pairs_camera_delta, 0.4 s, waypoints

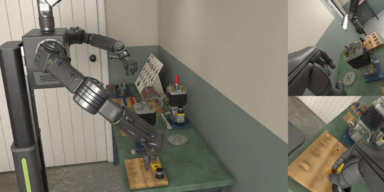R 12 297 1240, 1 94 34, -17 -33 93, 2, tips 12 30 104, 13 51 105, 5 37 55, -8 34 49, -18 34 44. L -75 -113 1692, 18 98 8, -50 3 86, 18, tips 14 -18 90, 14 -60 91, 5 -36 62, -8 -34 55, -18 -32 50. Base. Camera 776, -2 -94 -34

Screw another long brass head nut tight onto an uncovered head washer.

R: position x=-6 y=-53 z=+42 rotation rx=+0.2 ry=-9.5 rz=-3.0 grip=-2 thumb thumb_x=+0 thumb_y=+7 thumb_z=-2 index index_x=+1 index_y=-6 index_z=-2 middle middle_x=+0 middle_y=+0 middle_z=+0 ring ring_x=+0 ring_y=+0 ring_z=+0 little little_x=+0 little_y=+0 little_z=+0 | L: position x=+0 y=+0 z=+0 grip=+1 thumb thumb_x=+0 thumb_y=+0 thumb_z=+0 index index_x=+0 index_y=+0 index_z=+0 middle middle_x=+0 middle_y=+0 middle_z=+0 ring ring_x=+0 ring_y=+0 ring_z=+0 little little_x=+1 little_y=+0 little_z=+0 | base forward=+0 left=+0 turn_left=+0.0
